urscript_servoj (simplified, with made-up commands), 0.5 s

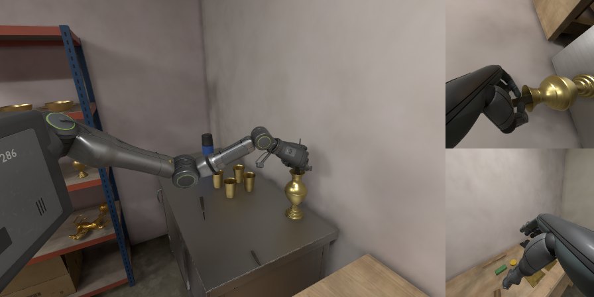R joints 20 91 132 46 -58 107, 608 -425 500, 61 44 -66, 76 -57 33, 114, tips 18 -13 147, 25 124 148, 5 125 149, -15 125 145, -33 123 122. L joints 50 27 66 17 -60 -53, 918 438 234, 46 58 -67, -76 64 3, 7, tips 21 -37 129, 22 -69 130, 8 -54 75, -12 -51 66, -26 -50 60. Torso joints 874. Camera 527 -390 653, 7 94 -34, 99 -10 -5
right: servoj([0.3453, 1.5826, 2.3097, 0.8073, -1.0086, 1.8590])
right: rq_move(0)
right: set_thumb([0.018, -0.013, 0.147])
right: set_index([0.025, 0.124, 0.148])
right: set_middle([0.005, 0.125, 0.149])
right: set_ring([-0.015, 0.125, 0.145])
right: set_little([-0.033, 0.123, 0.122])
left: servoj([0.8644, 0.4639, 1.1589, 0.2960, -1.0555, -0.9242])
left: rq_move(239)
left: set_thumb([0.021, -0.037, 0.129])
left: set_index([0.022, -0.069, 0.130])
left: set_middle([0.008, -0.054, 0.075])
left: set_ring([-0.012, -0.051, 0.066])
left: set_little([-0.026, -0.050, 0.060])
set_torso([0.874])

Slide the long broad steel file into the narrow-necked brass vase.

right: servoj([0.3442, 1.5835, 2.3098, 0.8069, -1.0074, 1.8599])
left: servoj([0.8621, 0.4631, 1.1541, 0.2984, -1.0530, -0.9250])
left: rq_move(255)
left: set_thumb([0.021, -0.043, 0.126])
left: set_index([0.023, -0.063, 0.128])
left: set_middle([0.008, -0.053, 0.075])
